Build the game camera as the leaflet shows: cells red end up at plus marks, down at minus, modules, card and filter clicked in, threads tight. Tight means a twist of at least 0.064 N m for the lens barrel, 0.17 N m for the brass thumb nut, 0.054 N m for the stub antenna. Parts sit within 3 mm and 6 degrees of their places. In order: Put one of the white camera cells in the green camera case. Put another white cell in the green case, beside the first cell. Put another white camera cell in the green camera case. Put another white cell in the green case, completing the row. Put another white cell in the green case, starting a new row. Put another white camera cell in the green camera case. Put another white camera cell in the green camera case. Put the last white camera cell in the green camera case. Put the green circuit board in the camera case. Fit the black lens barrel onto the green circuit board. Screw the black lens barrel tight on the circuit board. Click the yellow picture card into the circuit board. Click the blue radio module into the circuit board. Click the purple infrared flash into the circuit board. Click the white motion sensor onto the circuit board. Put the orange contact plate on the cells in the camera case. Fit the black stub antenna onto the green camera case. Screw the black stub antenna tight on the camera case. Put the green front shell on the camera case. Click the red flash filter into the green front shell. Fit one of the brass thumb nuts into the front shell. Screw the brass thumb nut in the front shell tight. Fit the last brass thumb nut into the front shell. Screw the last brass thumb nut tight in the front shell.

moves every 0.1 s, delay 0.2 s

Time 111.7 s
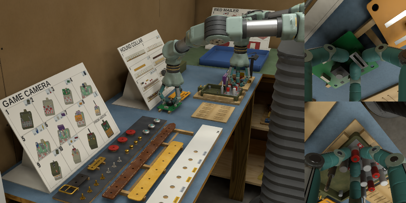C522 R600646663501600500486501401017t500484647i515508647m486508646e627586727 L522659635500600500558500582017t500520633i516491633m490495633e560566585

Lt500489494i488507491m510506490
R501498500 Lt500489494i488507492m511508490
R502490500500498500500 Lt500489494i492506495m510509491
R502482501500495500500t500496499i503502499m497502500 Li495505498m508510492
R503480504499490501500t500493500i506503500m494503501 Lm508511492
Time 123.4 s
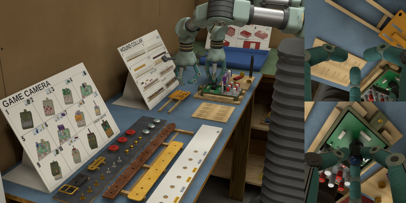C522 R572640665499600500524500597018t500483646i515508646m485509646e615556715 L535634629500600500441500581027t500522633i518490632m482489633e560547569

R502499501501500499500
R501500502502501498500
R501501502
hold
R501501500
R501502500
R502503500
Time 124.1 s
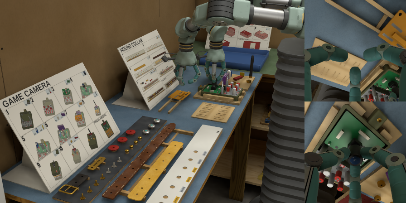C522 R572641665501600502525498597018t500483646i515508646m485509646e614556714 L535634629500600500441500581027t500522633i518490632m482489633e560547569

R502504500
R502504500
R501504500
R502499500
R501498501
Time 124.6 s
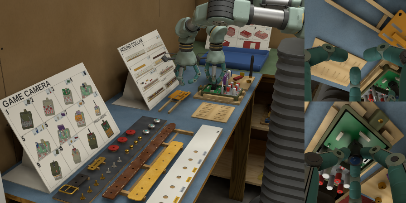C522 R572643665501600502525498597018t500483646i515508646m485509646e614557714 L535634629500600500442500581027t500522633i518490632m482489633e560547569

hold
hold
R502499500
hold
R502499500500502500500
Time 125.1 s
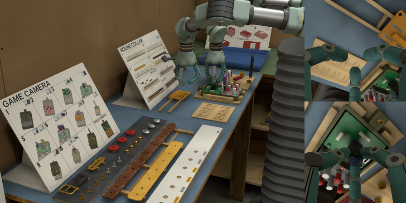C522 R572643665501600502525498597018t500483646i515508646m485509646e614557714 L534635629500600500441500581027t500522633i518490632m482489633e560547569

R501499500500516500500
R501500500501534500500
R501500500501547501500
R502500500501552501500
R502499501501553501500
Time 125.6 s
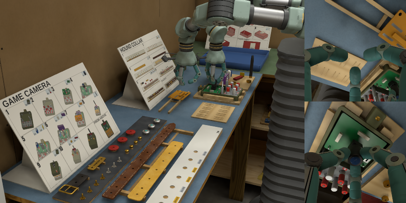C522 R572643665502600502541498591018t500483646i515508646m485509646e614558714 L535634629500600500442500581027t500522633i518490632m482489633e560547569

R502500501500554501500
R501500500501554501500
R501500500501554501500
R501500500501553501500
R502500500501553501500
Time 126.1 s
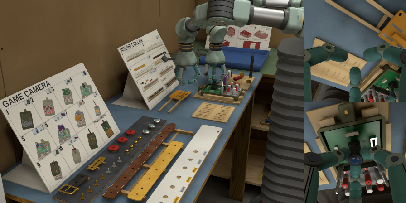C522 R572643665501600501591498541018t500483646i515508646m485509646e615562716 L534634629500600500441500581027t500522633i518490632m482489633e560547569

R502500500501553501500
R501500500501554501500
R501500500500554501500
R501500500500554501500
R502499500501554501500t500511495i483491490
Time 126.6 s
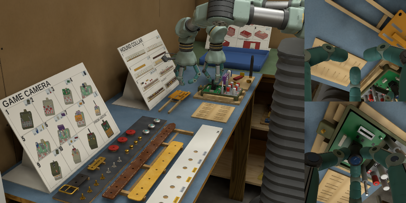C522 R572643665501600502589500454018t500483646i515508646m485509646e615566717 L535634629500600500441500581027t500522633i518490632m482489633e560547569

R502500500501553501500
R501500500501553501500
R501500500501553501500
R501500500501554501500
R501499500500554501500
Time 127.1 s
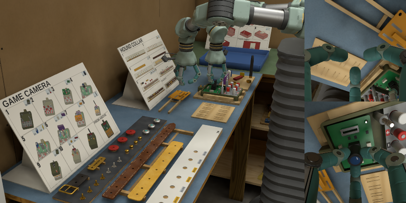C522 R572643665501600502527501404018t500483646i515508646m485509646e617572718 L535634629500600500441500581027t500522633i518490632m482489633e560547569

R501499500500554501500
R501500500500554501500
R502500500501552501500
R502500500501550501500
R502500500501540500500i483492491m515490492
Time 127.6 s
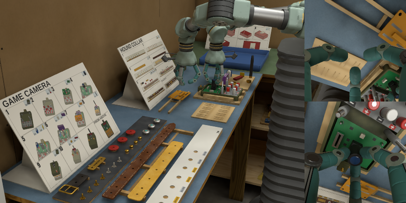C522 R572643665501600501448502415018t500483646i515508646m485509646e618578718 L535634629500600500441500581027t500522633i518490632m482489633e560547569

R501500500500525500500
hold
hold
hold
R502500500500499500500t500510496i486494493m513492494
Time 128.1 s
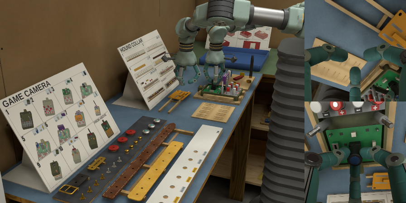C522 R572643665501600502412502453018t500482646i515508646m485508646e618583717 L535634629500600500441500581027t500522633i518490632m482489633e560547569

R502500500500497500500t500504499i495497498m505497498
R502499500499492501500t500499500i501500500m499500500
R502499501499484501500t500498500i502501500m498501500
R502499501499465501500t500497500i503501500m498502500
R502499501499447500500t500497500i502501500m498502500
R501497500499434500500i502501500
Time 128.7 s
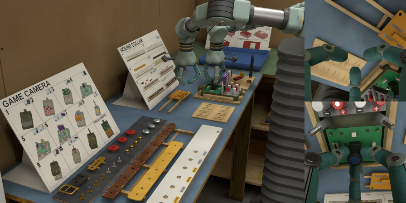C522 R572643665500600501416501446022t500481646i516509646m483509647e619582718 L534634629500600500441500581027t500522633i518490632m482489633e560547569

R502497500500431500500t500499500i502501500
R501497500500430500500i502501500m499501500
R502498500500430500500t500499500m499501500
R501499500500430500500i501501500
R501499500500430500500
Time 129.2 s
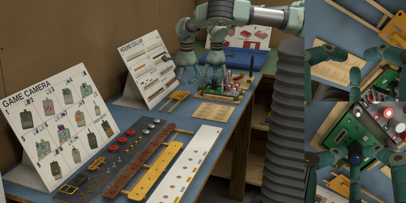C522 R573643665500600500492500400028t500478646i519510646m481511647e618575719 L535634629500600500442500581027t500522633i518490632m482489633e560547569

R501499500500430500500
R501498500500430500500
R502498500500430500500
R502498500500430500500
R502499500500430499500
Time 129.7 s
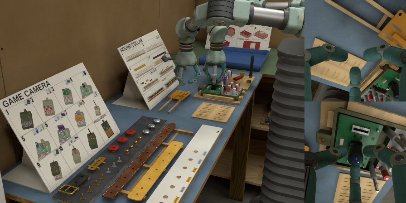C522 R572643665500600500583500445030t500477646i520511646m480511647e616567718 L535634629500600500441500581027t500522633i518490632m482489633e560547569

R501499500500430500500
R501499500500430500500
R501498500499430500500
R502498500500430499500
R501498500500430500500
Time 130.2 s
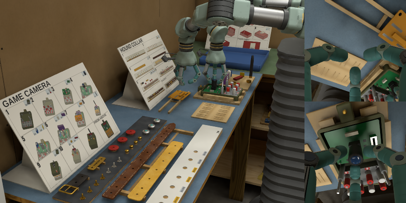C522 R572643665500600501588500547030t500477646i520511646m480511647e615560716 L535634629500600500441500581027t500522633i518490632m482489633e560547569

R501499500500430500500
R501499500499430500500
R502499501500430500500
R502499501500430500500
R502498501500430500500
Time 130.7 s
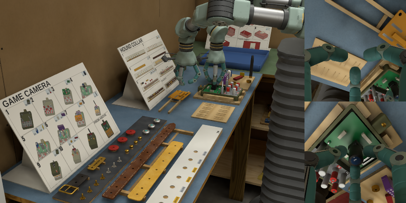C522 R572643665500600501512499599030t500477646i520511646m480511647e614555714 L535634629500600500441500581027t500522633i518490632m482489633e560547569

R501499500500430499500
R501499500500430500500
R501499500500430500500
R502498500500430500500
R502498500500433499500t500504500i497498500m504498500
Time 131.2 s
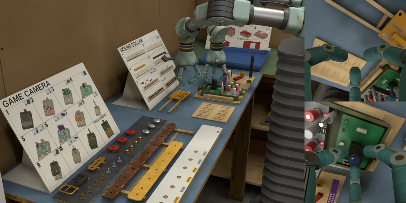C522 R572643665500600501413500550030t500477646i520511646m480511647e613551712 L535634629500600500441500581027t500522633i518490632m482489633e560547569

R502498500500449500500t500505500i496498500
R501499500500469500500i496498500m504497500
R501499500500486500500t500505500i496498500m505497500
Rt500501500i496498500m501500500
Ri499499499m502499499
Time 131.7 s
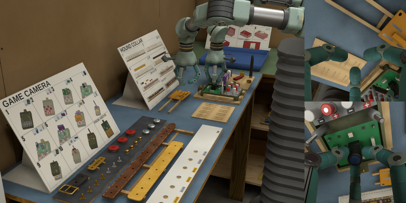C522 R573643665500600501406500465023t500481647i517510647m483510647e613548711 L535634629500600500441500581027t500522633i518490632m482489633e560547569

Rt500506497i493496496m508496495
Rt500511495i488493493m514492492
R502499501500503500500t500510495i489493494m513493493
R502499500500518500500t500509496
R502499500500535500500m511493494
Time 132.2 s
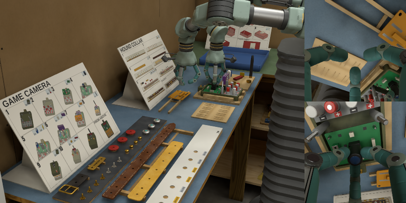C522 R572643665500600501408500461019t500482646i515509646m485509646e613548711 L534634629500600500441500581027t500522633i518490632m482489633e560547569

R502500500500548501500
R502500500500553501500
R502501500500554501500t500510496i487493494m512492494
R501501501500554500500t500511495i486492493m514491493
R501500501500553500500t500512494i484491491m516490491
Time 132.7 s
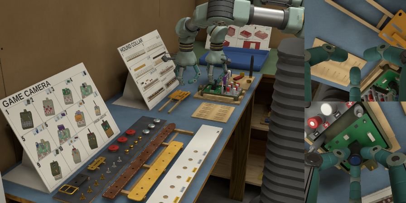C522 R573643665500600501401500510019t500483646i515509646m485509646e613550711 L535634629500600500442500581027t500522633i518490632m482489633e560547569

R502500501500553500500
R502500500500554500500
R502500500500554500500
R501500500500554500500
R502500501500553500500
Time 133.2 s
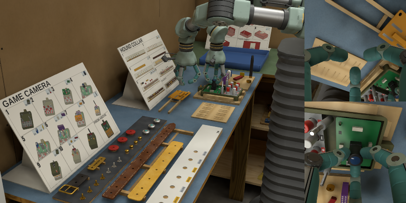C522 R573643665500600501440500580018t500483646i515509646m485509646e614552713 L534634629500600500441500581027t500522633i518490632m482489633e560547569

R502500501500554501500
R502500501500554501500m515489492
R502500501500554500500
R502500500500553500500
R501500500500554500500
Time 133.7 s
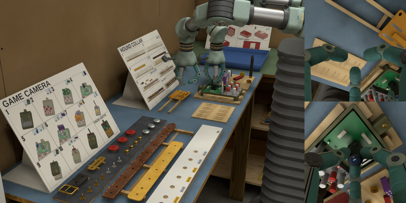C522 R572643665500600500517500598018t500483646i515508646m485509646e614555714 L535634629500600500442500581027t500522633i518490632m482489633e560547569

R501500500501554500500
R501500500500554500500
R502500500500553500500
R502500500500553500500
R501500501500554500500
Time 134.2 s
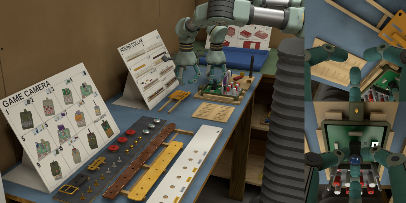C522 R572643665500600500584499554018t500483646i515508646m485508646e615559716 L535634629500600500441500581027t500522633i518490632m482489633e560547569

R501500501500554500500
R501500501501554500500
R502500500501554500500
R502500500500554500500
R502500500500553500500
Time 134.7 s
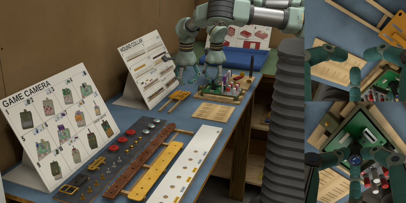C522 R572643665500600500597500476018t500483646i515508646m485508646e616564717 L535634629500600500441500581027t500522633i518490632m482489633e560547569

R502500500500553500500
R502500500500553500500
R502500500500554500500
R502500500500554500500
R502500500501554500500
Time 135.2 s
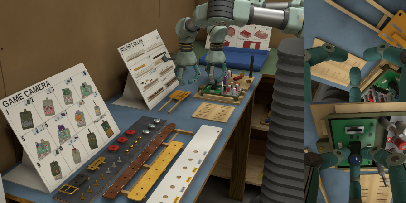C522 R572643665500600500549500413018t500483646i515508646m485508646e617569718 L535634629500600500441500581027t500522633i518490632m482489633e560547569

R502500500501554500500
R502500500500554500500
R502500500500553500500
R502500501500553500500
R502500500500553500500
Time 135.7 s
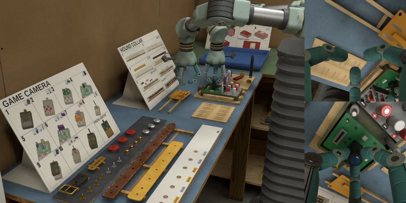C522 R572643665500600501477501403018t500483646i515508646m485508646e618575718 L535634629500600500441500581027t500522633i518490632m482489633e560547569

R502500500500542500500
R502500500500525500500
Ri485492492m515489491
hold
hold
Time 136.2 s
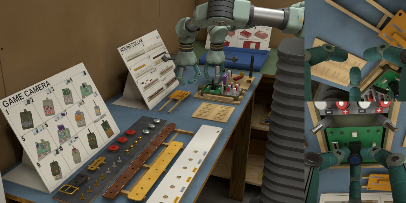C522 R572643665500600500417500444018t500483646i515508646m485508646e619580718 L535634629500600500441500581027t500522633i518490632m482489633e560547569

R501500500500499500500t500509496i490494495m511492494
R502499500500497500500t500503499i497498499m503498499
R502499500500492500500t500499500i501500500m499500500
R502499500500483500500t500498500i502501500m498501500
R501499500500465500500t500497500i503501500m498502500
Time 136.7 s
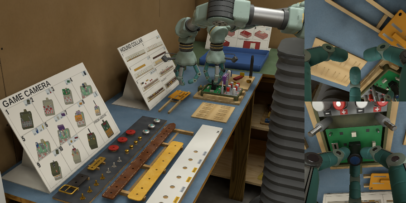C522 R573643665500600501415500447020t500482646i515509646m484508647e619581718 L535634629500600500441500581027t500522633i518490632m482489633e560547569

R501498501500448500500t500497500m498502500
R501497501500436500500
R501497500500431500500i501501500m498501500
R501498500499430500500t500499500i501501500
R501498500500430500500i501501500m499501500
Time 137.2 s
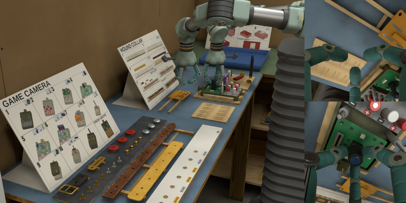C522 R573643665500600501466501406027t500478646i518510646m481510647e618576718 L535634629500600500442500581027t500522633i518490632m482489633e560547569

R502499500500430499500i501501500
R502498500500430500500
R502499500500430500500
R501499500500430500500i501500500
R501498500500430500500
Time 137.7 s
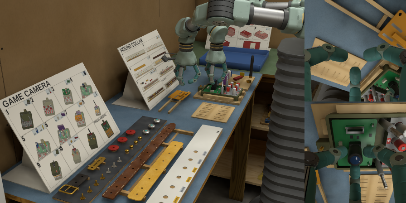C522 R573643665500600500566500425029t500477646i519511646m480511647e616568718 L534634629500600500441500581027t500522633i518490632m482489633e560547569

R501498500500430499500
R501498500500430500500
R502499500500430500500
R502499501500430500500
R502499500500430500500
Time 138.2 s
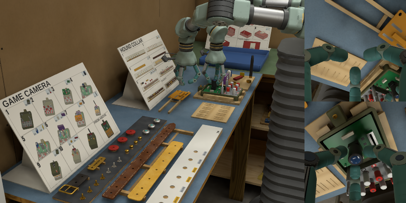C522 R572643665500600501598500522030t500477646i520511646m480511647e615561716 L535634629500600500441500581027t500522633i518490632m482489633e560547569

R501498500500430500500
R501499500500430500500
R501498500500430499500
R502499500500430499500
R502499501500430499500
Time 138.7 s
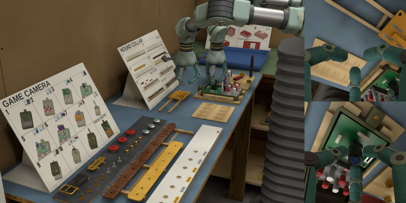C522 R572643665500600501528499596030t500477646i520511646m480511647e614555714 L535634629500600500441500581027t500522633i518490632m482489633e560547569

R501499500499430500500
R501499500499430500500
R501498500499430500500
R502498501500431500500
R502498501500431500500
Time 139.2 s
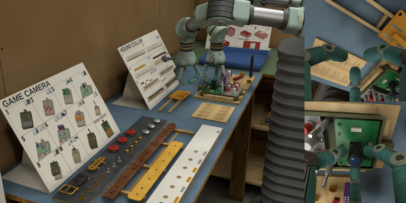C522 R572643665500600500429500570030t500477646i520511646m480511647e613552712 L535634629500600500441500581027t500522633i518490632m482489633e560547569

R502499500500430500500
R501499500500433500500t500504500i497499500m504498500
R501499500500449500500i496498500m505497500
R501498500500468500500t500505500
R502499500t500505500i496498500m505497499
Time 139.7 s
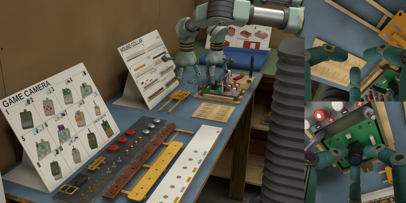C522 R573643665500600500403500474027t500479646i519511646m481511647e613549711 L535634629500600500441500581027t500522633i518490632m482489633e560547569

R502499500500495500500t500500501i496498500m501499499
Rt500502499i498498499m504498498
Rt500507497i492495496m510494495
Rt500510495i489493494m514493493
R502499500500503500500
R502499500500518500500
